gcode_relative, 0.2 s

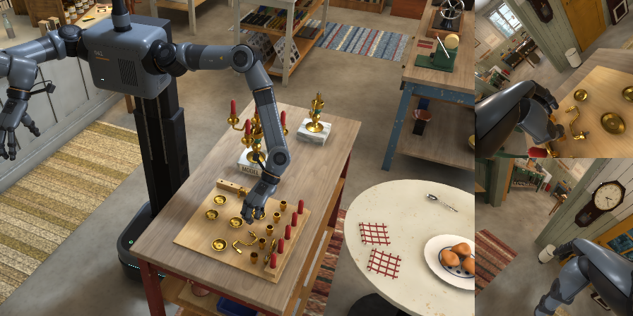R 605 -27 426, 0 0 -100, 100 0 0, 96, tips 17 -13 122, 29 106 123, 6 107 125, -18 107 121. L 384 636 144, 1 -4 -100, -96 29 -2, 31, tips 17 -23 123, 26 -71 124, 6 -70 124, -13 -40 66. Base. Camera 1338 937 1205, -73 -27 -63, -35 94 0

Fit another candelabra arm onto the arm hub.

T2 G91 G1 X-10.2 Y-2.8 Z-34.8 A-0.3 B0.0 C-3.9 S31.0
